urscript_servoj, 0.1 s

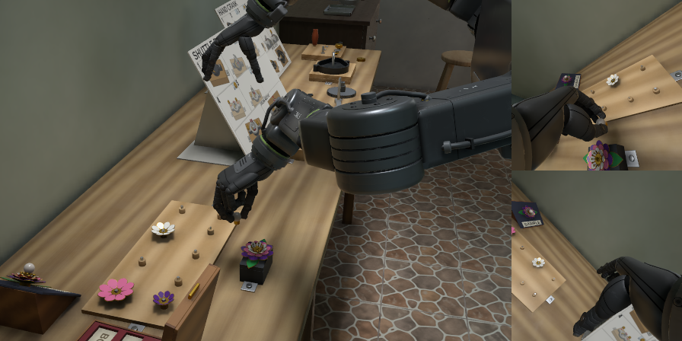R joints 119 26 -112 100 77 -67 78, 566 -57 270, 0 0 -100, 100 0 0, 81, tips 13 -10 103, 18 89 104, 3 90 105, -11 90 102, -24 88 86. L joints 86 39 -105 112 43 -79 100, 527 131 88, 1 -1 -100, -96 -28 0, 9, tips 13 -28 105, 20 -48 106, 5 -50 106, -8 -35 50, -18 -34 46. Torso joints 707. Base. Camera 375 938 582, 13 -88 -45, -99 -15 1
servoj([2.0692, 0.4619, -1.9461, 1.7515, 1.3446, -1.1680, 1.3611]) # right
rq_move(0) # right
set_thumb([0.013, -0.010, 0.103]) # right
set_index([0.018, 0.089, 0.104]) # right
set_middle([0.003, 0.090, 0.105]) # right
set_ring([-0.011, 0.090, 0.102]) # right
set_little([-0.024, 0.088, 0.086]) # right
servoj([1.5063, 0.6772, -1.8245, 1.9604, 0.7424, -1.3811, 1.7531]) # left
rq_move(228) # left
set_thumb([0.013, -0.028, 0.105]) # left
set_index([0.020, -0.048, 0.106]) # left
set_middle([0.005, -0.050, 0.106]) # left
set_ring([-0.008, -0.035, 0.050]) # left
set_little([-0.018, -0.034, 0.046]) # left
set_torso([0.707])
set_base([0.000, 0.000, 0.0000])

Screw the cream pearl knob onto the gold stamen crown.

servoj([2.0747, 0.4606, -1.9526, 1.7518, 1.3482, -1.1629, 1.3623]) # right
servoj([1.6393, 0.6416, -1.9814, 2.0043, 0.8438, -1.4500, 2.0213]) # left
rq_move(255) # left
set_thumb([0.013, -0.036, 0.103]) # left
set_index([0.019, -0.044, 0.105]) # left
set_middle([0.005, -0.047, 0.105]) # left
set_base([0.000, 0.000, 0.0001])
